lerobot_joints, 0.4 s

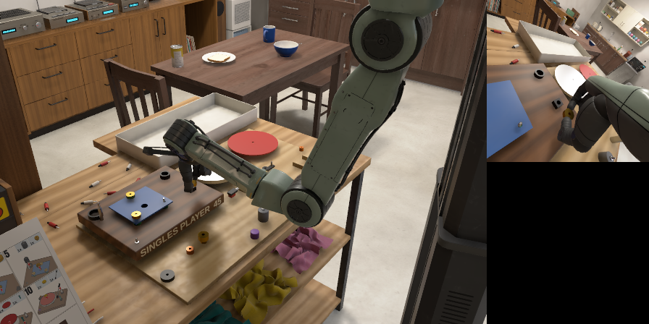R joints 9 12 97 -36 -95 65, 564 -194 105, 0 -1 -100, 13 -99 1, 9, tips 23 36 128, 24 74 130, 8 54 76, -14 52 67. Torso joints 734. Base. Camera 56 831 869, 28 -81 -52, -94 -33 0
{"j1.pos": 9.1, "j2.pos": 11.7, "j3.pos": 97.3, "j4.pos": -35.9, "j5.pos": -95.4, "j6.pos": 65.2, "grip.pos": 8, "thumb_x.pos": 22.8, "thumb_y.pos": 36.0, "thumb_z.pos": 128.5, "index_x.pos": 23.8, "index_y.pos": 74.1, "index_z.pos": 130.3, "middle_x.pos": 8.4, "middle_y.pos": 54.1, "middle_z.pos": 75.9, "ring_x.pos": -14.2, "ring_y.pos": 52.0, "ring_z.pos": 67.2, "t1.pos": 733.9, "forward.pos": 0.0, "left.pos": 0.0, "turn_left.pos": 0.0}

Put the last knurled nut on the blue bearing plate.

{"j1.pos": 2.3, "j2.pos": 18.5, "j3.pos": 87.9, "j4.pos": -36.5, "j5.pos": -96.0, "j6.pos": 71.2, "grip.pos": 0, "thumb_x.pos": 22.7, "thumb_y.pos": 40.6, "thumb_z.pos": 126.2, "index_x.pos": 25.0, "index_y.pos": 67.3, "index_z.pos": 126.7, "middle_x.pos": 8.4, "middle_y.pos": 53.7, "middle_z.pos": 76.2, "ring_x.pos": -14.3, "ring_y.pos": 52.0, "ring_z.pos": 67.3, "t1.pos": 734.0, "forward.pos": 0.3, "left.pos": 0.0, "turn_left.pos": 0.0}
